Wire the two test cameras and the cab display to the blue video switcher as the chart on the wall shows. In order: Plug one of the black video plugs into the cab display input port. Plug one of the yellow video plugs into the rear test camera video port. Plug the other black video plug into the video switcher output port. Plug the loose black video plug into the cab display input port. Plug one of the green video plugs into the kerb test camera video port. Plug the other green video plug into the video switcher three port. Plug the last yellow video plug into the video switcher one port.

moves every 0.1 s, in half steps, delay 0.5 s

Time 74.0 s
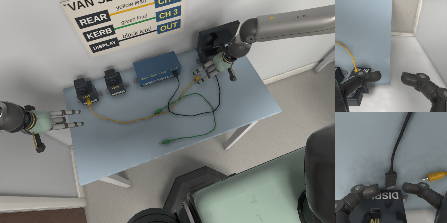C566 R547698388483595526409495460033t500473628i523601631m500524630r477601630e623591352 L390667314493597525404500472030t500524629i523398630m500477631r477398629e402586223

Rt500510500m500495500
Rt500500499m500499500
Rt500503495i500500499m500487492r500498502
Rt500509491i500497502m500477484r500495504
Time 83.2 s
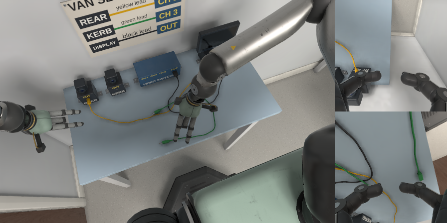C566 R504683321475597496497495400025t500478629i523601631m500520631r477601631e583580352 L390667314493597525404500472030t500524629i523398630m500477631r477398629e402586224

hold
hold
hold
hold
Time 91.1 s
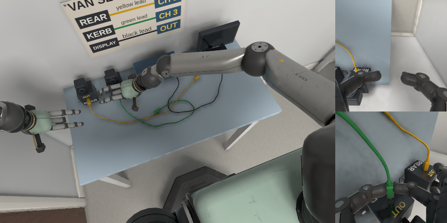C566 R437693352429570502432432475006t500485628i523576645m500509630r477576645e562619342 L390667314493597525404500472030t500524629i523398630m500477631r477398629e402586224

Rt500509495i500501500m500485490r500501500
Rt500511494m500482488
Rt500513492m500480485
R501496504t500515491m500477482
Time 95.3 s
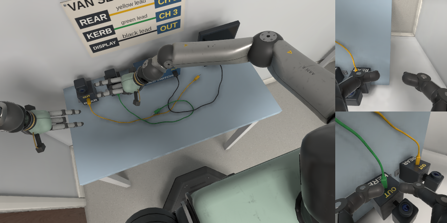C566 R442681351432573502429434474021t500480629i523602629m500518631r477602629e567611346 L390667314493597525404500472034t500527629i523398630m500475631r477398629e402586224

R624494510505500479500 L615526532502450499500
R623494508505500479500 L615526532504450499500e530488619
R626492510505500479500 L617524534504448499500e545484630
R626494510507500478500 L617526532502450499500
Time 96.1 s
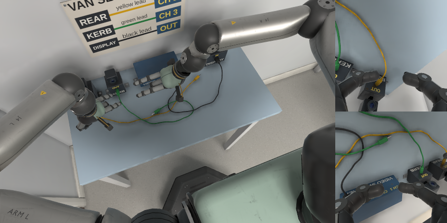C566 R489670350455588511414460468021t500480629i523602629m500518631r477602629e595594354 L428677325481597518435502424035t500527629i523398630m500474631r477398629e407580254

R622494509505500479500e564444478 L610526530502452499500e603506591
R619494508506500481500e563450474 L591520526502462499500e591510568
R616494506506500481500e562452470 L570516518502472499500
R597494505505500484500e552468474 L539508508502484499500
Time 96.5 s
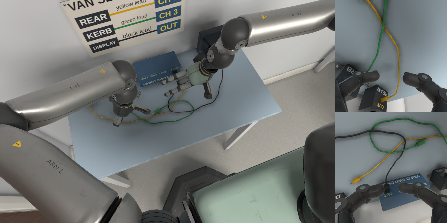C566 R515669352468593516410475466021t500480629i523602629m500518631r477602629e611589354 L453683332476597511468503405035t500527629i523398630m500474631r477398629e422580282

R573496504504500486500e538484481
R539498502503500490500
R510498499
hold
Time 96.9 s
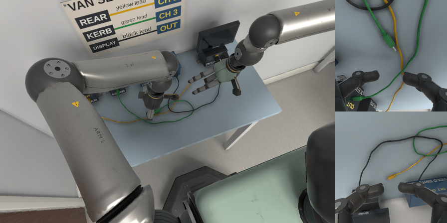C566 R543668355481596521407489465021t500480629i523602629m500518631r477602629e626579349 L476689339474596504501504400035t500527629i523398630m500474631r477398629e444581302

hold
hold
hold
R497498497 L497498499
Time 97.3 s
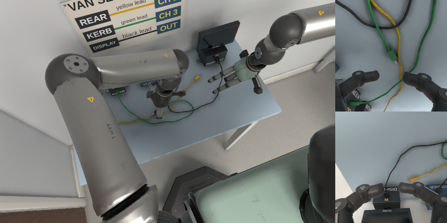C566 R559667357490597524406499465021t500480629i523602629m500518631r477602629e636574344 L481690340474596502509505400035t500527629i523398630m500474631r477398629e448582304

R494498496
L497500497
hold
hold
L499498498
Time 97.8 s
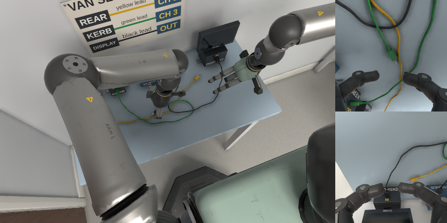C566 R559668357491597524406500465021t500480629i523602629m500518631r477602629e635574344 L481690340474596502508505400035t500527629i523398630m500474631r477398629e448582304

L502504499t500495500m500503500
R499498498 L506522500500502500500m500505500
L511536501500504500500m500505500
L511538501t500497498i500500499m500505498r500501501
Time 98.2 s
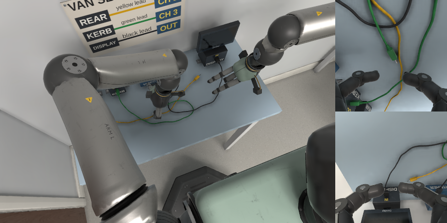C566 R559668357491597524406500465021t500480629i523602629m500518631r477602629e635574345 L480690340474596502508505400035t500527629i523398630m500474631r477398629e448582304

L506534498500502500500t500502500i500499499m500501500r500499500
L501528497t500499500m500501500
L500520500t500497498i500499499m500508497r500503502
L497508510t500499500i500497498m500500501r500501501
L494502515i500497497m500498501
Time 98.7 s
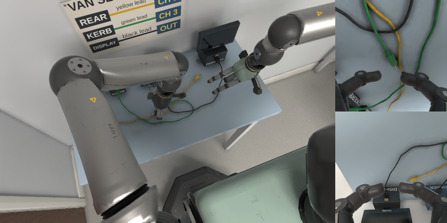C566 R559667357491597524406500465021t500480629i523602629m500518631r477602629e635574345 L482695340474596503507505400027t500523629i523398630m500478631r477398629e449586306

L493500517
L493498517
L493498517
L494498515
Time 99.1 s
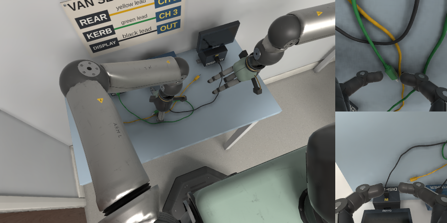C566 R559667357491597524406500465021t500480629i523602629m500518631r477602629e635574345 L483701341474596503506504400023t500522629i523400631m500482630r477398629e451590307

hold
L499496498
L501490491
L502480489e499480498
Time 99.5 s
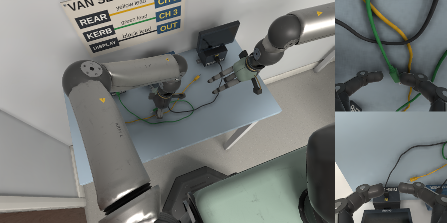C566 R559667357491597524406500465021t500480629i523602629m500518631r477602629e635574345 L481702345474596503506504400024t500522629i523397629m500480630r477398629e452591307

L502468489e497476497
L502466493e494480496
L501478496
hold
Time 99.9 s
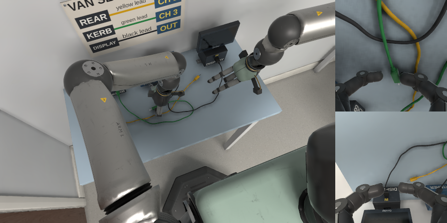C566 R559668357491597524406500465021t500480629i523602629m500518631r477602629e635574345 L481702347474596503506504400024t500522629i523397629m500480630r477398629e452591307

hold
hold
L495512498502482493500
L493526498502462487500
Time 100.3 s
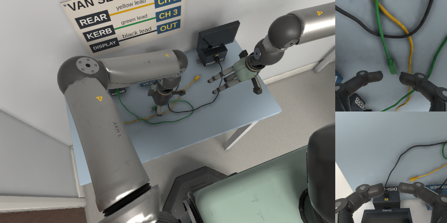C566 R559667357491597524406500465021t500480629i523602629m500518631r477602629e635574345 L481696345474597503506505400024t500522629i523397629m500480630r477398629e451586307

L493530498500454483500
L496528499501458485500
L497528497501474491500
L499524496t500498500m500502500
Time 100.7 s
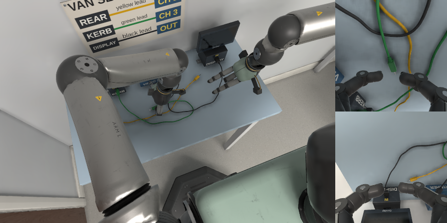C566 R559667357491597524406500465021t500480629i523602629m500518631r477602629e635574345 L482696345474597503507505400024t500522629i523397629m500480630r477398629e451586307

L499512498t500495500m500505500
Lt500496501
Lm500504501
Lt500498501m500504501
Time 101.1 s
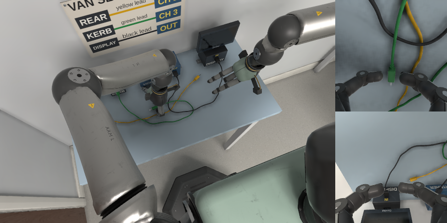C566 R559667357491597524406500465021t500480629i523602629m500518631r477602629e635574345 L480702346485599497538503408024t500522629i523397629m500480630r477398629e446593304

Lt500498501m500504501
Lt500497501m500504501
Lt500497501m500504501
Lt500497501m500504501
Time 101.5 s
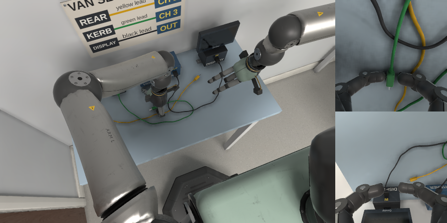C566 R559667357491597524406500465021t500480629i523602629m500518631r477602629e635574345 L481704345486599497540502408017t500519628i523397629m500484630r477398629e446595304

Lt500498500i500501501m500504498
Lt500491496i500505504m500515491r500504503
Lt500485491i500506505m500523483r500506505
Lt500483491i500506505m500525481r500506505
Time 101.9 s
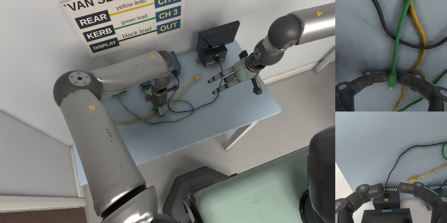C566 R559667357491597524406500465021t500480629i523602629m500518631r477602629e634574345 L481704345486599497540502408011t500517628i523397629m500489630r477398629e446595304

Li500506505r500506505
Li500506505r500506505
Lt500483490i500506505m500526480r500507505
Li500506505r500507505
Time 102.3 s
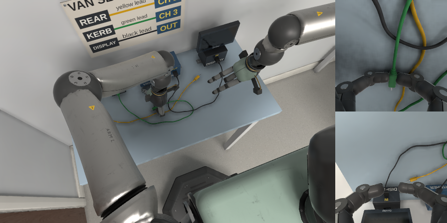C566 R559667357491597524406500465021t500480629i523602629m500518631r477602629e635574345 L481704346486599497540503408007t500515627i523398629m500491629r477401632e445595304

Li500506505r500505503
hold
hold
Re498500501 L498484494503512501500i500506505r500507504e497482499
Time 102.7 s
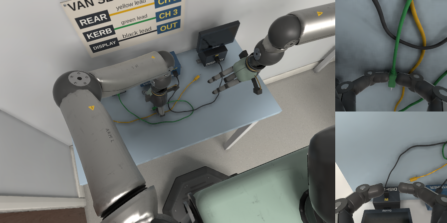C566 R559667357491597524406500465021t500480629i523602629m500518631r477602629e635574345 L481704346486599497540503408007t500515627i523399630m500491630r477406636e445595304

L500460494510526503500e489460491
L501442497518546504500t500484490i500506505m500525481r500507504
L504438499525562504500t500487493i500507505m500521486r500507504
L509438501530570500500t500488494m500519488r500507504
L517442507531576498500t500487493i500505503m500522485r500505502e445462451
L529454516532576493500t500485491i500504503m500524482r500502501e444478447
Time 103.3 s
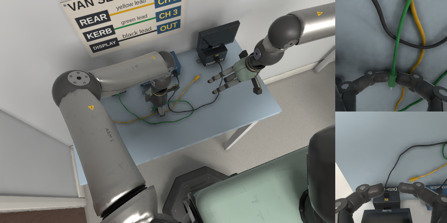C566 R559668357491597524406500465021t500480629i523602629m500518631r477602629e635574345 L481703345485599499537505407007t500515628i523402633m500491630r477410639e445594304

L538470525530576488500t500484489i500504502m500526479r500501500e441504444
L544492529528576482500t500483488m500527478r500501500e440528442
R499498498 L542508536524576479500i500501500
L533526540523574475500i500503501
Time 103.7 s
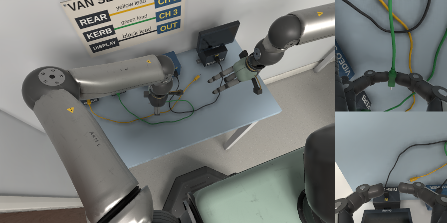C566 R559667357491597524406500465021t500480629i523602629m500518631r477602629e635574344 L482690346488597523495523403006t500514628i523410639m500491630r477419644e436583297

L518538540521570474500i500504502
L503542533515558476500
L495538523509542482500t500483489i500504502
L498524511505524490500e510522516
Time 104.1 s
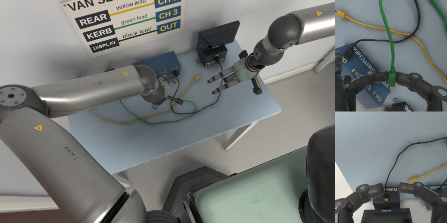C566 R559667357491597524406500465021t500480629i523602629m500518631r477602629e635574345 L490683352515589544448545427006t500514628i523415642m500490631r477422645e424582285

L501508502t500484490i500503501m500526480
Lt500487492i500503501m500521485r500503501
Lt500491495i500504502m500516490r500504502
Lt500492496i500503501m500514492r500502501
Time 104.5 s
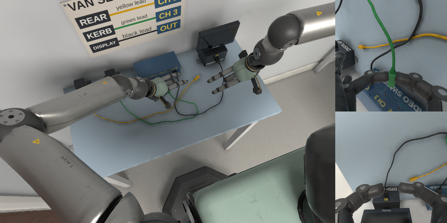C566 R558667357491597524406500465021t500480629i523602629m500518631r477602629e635574345 L496689360551577539430563467006t500514628i523419644m500490631r477423645e419594281

Li500501500r500499500
L500500500i500499499m500514491
L502502499
hold
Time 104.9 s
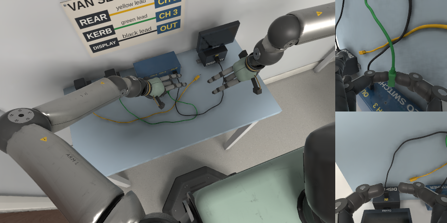C566 R559667357491597524406500465021t500480629i523602629m500518631r477602629e635574345 L496693362558574535430567476006t500514628i523422645m500490631r477423645e420596282

hold
hold
hold
hold
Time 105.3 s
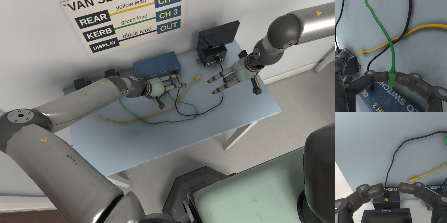C566 R559667357491597524406500465021t500480629i523602629m500518631r477602629e635574345 L495693362558574535430567476006t500515628i523425646m500491631r477424646e420596282

hold
Li500499500r500499499
hold
L499496503
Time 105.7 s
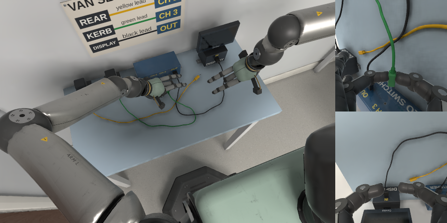C566 R559667357491597524406500465021t500480629i523602629m500518631r477602629e635574345 L496693362558574535430567476006t500515628i523424645m500491631r477424646e420596282

L498494520
L497494535
L497496539
L495496534
L494496525
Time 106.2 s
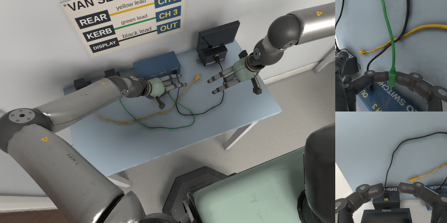C566 R559667357491597524406500465021t500480629i523602629m500518631r477602629e635574345 L496693362558574535430567476006t500515628i523422645m500491631r477423645e420596282

L493496517
L496496508
hold
hold
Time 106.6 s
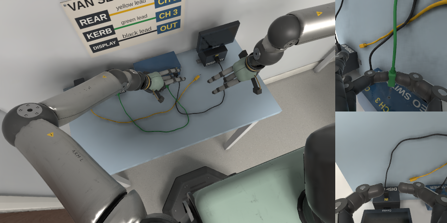C566 R559667357491597524406500465021t500480629i523602629m500518631r477602629e635574345 L495692369558574535430567476006t500515628i523422645m500491631r477423645e423597285

hold
hold
hold
hold
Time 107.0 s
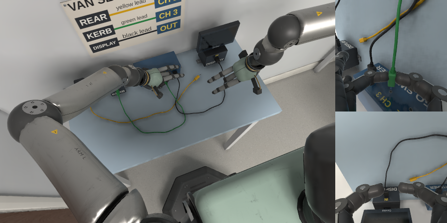C566 R559667357491597524406500465021t500480629i523602629m500518631r477602629e635574345 L494692373558574535430567476006t500515628i523422645m500491631r477423645e425597287

L498498501
L498500505502498499500
L496500508
L496498508
L496498508
L496498508
hold
Lt500491495m500515491
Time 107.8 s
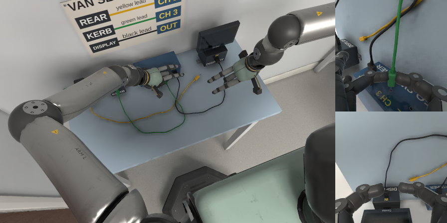C566 R559667357491597524406500465021t500480629i523602629m500518631r477602629e635574345 L493692374558573536430567476006t500515628i523422645m500491631r477423645e425598287

Lt500489493m500518488
Lt500487492m500521486
L499498503t500485490m500524482
L496498508t500483489m500526480
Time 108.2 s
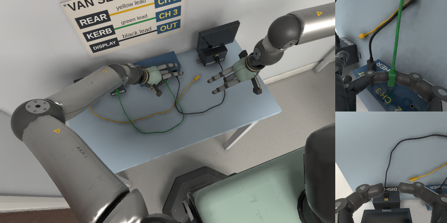C566 R559667357491597524406500465021t500480629i523602629m500518631r477602629e635574345 L493692375558573536430567476006t500515628i523422645m500491631r477423645e426598288

L494498513t500482488m500527478
L493496515503500501500
L493496517t500483488
L490496520e513496514
L489494523e512498511
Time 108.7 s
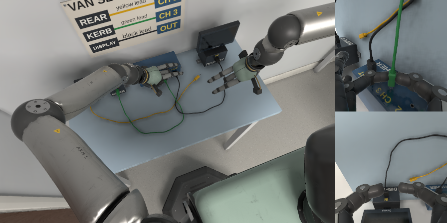C566 R559667357491597524406500465021t500480629i523602629m500518631r477602629e635574345 L493692375558573536430567476006t500514628i523422645m500491631r477423645e426598288

L490494520e510500509
hold
hold
hold
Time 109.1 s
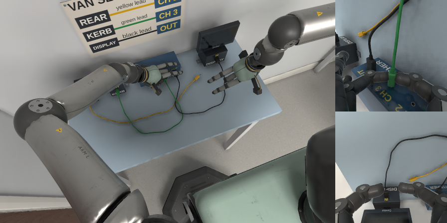C566 R559667357491597524406500465021t500480629i523602629m500518631r477602629e635574345 L492692377558573536430567476006t500514628i523422645m500490631r477423645e427599289

L494496508
L497496503t500487492m500522485
L499498498t500495498m500509496
L501498496t500501500m500501500
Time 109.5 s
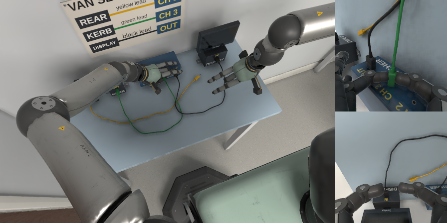C566 R559667356491597524406500465021t500480629i523602629m500518631r477602629e634574345 L492692378558573536430567476006t500514628i523422645m500490631r477423645e428598290

Lm500499500
Lt500501500
Lt500501499m500500499
Lt500503499i500498499m500497499r500498499
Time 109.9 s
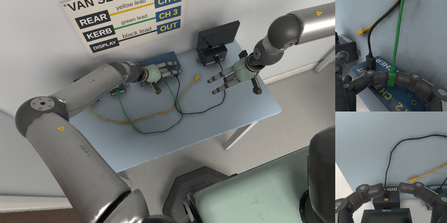C566 R559667357491597524406500465021t500480629i523602629m500518631r477602629e634574345 L492692378557573536430567476006t500514628i523422645m500490631r477423645e427598290

Lt500507500i500491495m500492499r500491495
Li500484491r500486493
Lt500503501i500483490m500496500r500482489
Lt500499500i500485490r500486491
R506498500 L500494494t500498500i500490493r500490493
R537498510 L496470482501502502500i500494495r500493495
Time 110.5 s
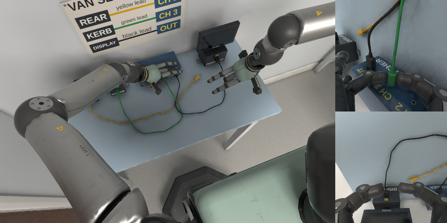C566 R559667357491597524406500465021t500480629i523602629m500518631r477602629e634573345 L492692378557573537430567476011t500517628i523422645m500488631r477422645e427598290

R570498520 L495444472500508506500
R596498528 L512432475499524515500i500498498
R607500533 L537438483496542527500t500502500m500498500r500499499
R593500531 L568464502500556536500
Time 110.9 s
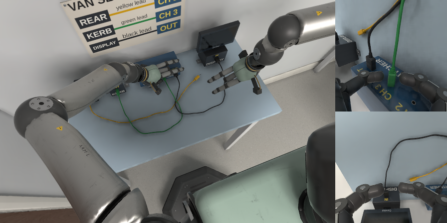C566 R559667357491597524406500465021t500480629i523602629m500518631r477602629e634573345 L492692378557573537430567476022t500521629i523404635m500482630r477405635e427598290

R572502524 L589488518504564541500i500497497
R537500515500500500500 L598506526510566541500r500498498
R511498502 L596514526516566539500e641490572
L588522523519562536500e631506554
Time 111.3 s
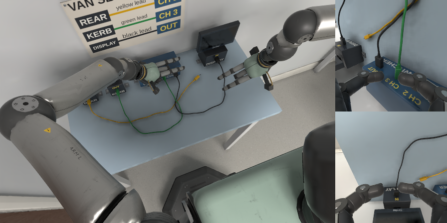C566 R572667361491597524406500465021t500480629i523602629m500518631r477602629e649577337 L492683373556576532424563482021t500520628i523399631m500482630r477399630e425590288

L581528519522560533500e615518541
L561536513522552526500e583528526
L535542505519536517500e548534515
L513530502511520509500e524528509
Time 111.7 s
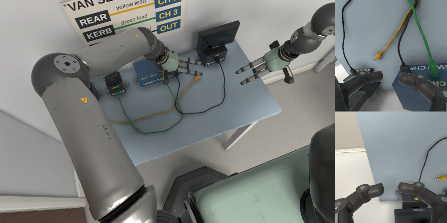C566 R588668367491597524406500465021t500480629i523602629m500518631r477602629e663583327 L509680376542590512410538523024t500522628i523399631m500480630r477399631e449578304

hold
hold
hold
hold
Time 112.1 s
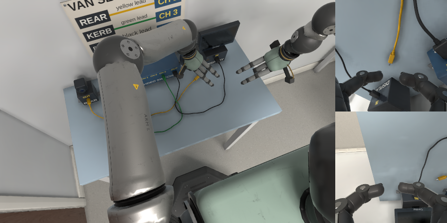C566 R588667367491597525406500465021t500480629i523602629m500518631r477602629e663583327 L526686380524596512424511564024t500522628i523399631m500480630r477399631e472581313

R499498498 L501498497500500500500
L501510497
L501534502500502500500e508542506
Re496494501 L501548502500504500500e511554509
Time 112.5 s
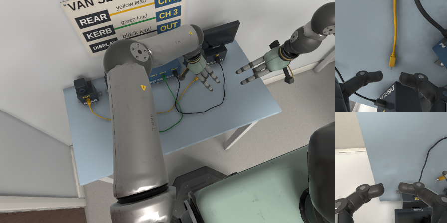C566 R588667367491597524406500465021t500480629i523602629m500518631r477602629e663583327 L528691381522597515430505571024t500522628i523399631m500480630r477399631e475584314

L502550499e513552506
L502538499502502499500e508544504
L501530497e506536500
L499516496500500500500e506524500
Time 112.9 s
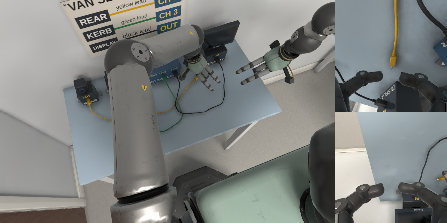C566 R588667367491597524406500465021t500480629i523602629m500518631r477602629e663583327 L528691381522597515430505571024t500522628i523399631m500480630r477399631e475585314

L499508496t500501501i500498498
Lt500501502
Lt500498502m500503500r500498498
Lt500496502m500505501
